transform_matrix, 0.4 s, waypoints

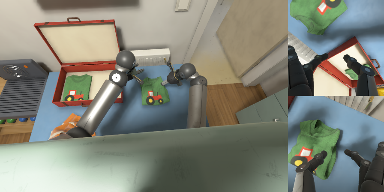R 559 -192 91, 36 22 -91, 50 -87 -1, 46, tips 0 -33 145, 23 103 129, 0 30 147, -23 103 129. L 525 52 181, 23 6 -97, -69 71 -12, 40, tips 0 30 145, 23 -102 130, 0 -28 147, -23 -103 129. Base. Head -5 64. Camera 116 -6 805, 44 -4 -90, -8 -100 0
right matrix: 0.787 0.499 0.363 0.559 0.449 -0.867 0.218 -0.192 0.423 -0.009 -0.906 0.091; gripper: 0.046; thumb: 0.000 -0.033 0.145; index: 0.023 0.103 0.129; middle: 0.000 0.030 0.147; ring: -0.023 0.103 0.129
left matrix: -0.682 -0.694 0.231 0.525 -0.701 0.710 0.064 0.052 -0.208 -0.118 -0.971 0.181; gripper: 0.040; thumb: 0.000 0.030 0.145; index: 0.023 -0.102 0.130; middle: 0.000 -0.028 0.147; ring: -0.023 -0.103 0.129
base: 0.000 0.000 0.000
head: -0.083 1.115

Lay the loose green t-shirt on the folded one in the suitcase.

right matrix: 0.791 0.491 0.364 0.561 0.442 -0.871 0.215 -0.185 0.423 -0.009 -0.906 0.086; middle: 0.000 0.031 0.147
left matrix: -0.717 -0.659 0.228 0.538 -0.660 0.747 0.085 0.026 -0.226 -0.090 -0.970 0.160; gripper: 0.046; thumb: 0.000 0.033 0.145; index: 0.023 -0.103 0.129; middle: 0.000 -0.031 0.147; ring: -0.023 -0.102 0.129
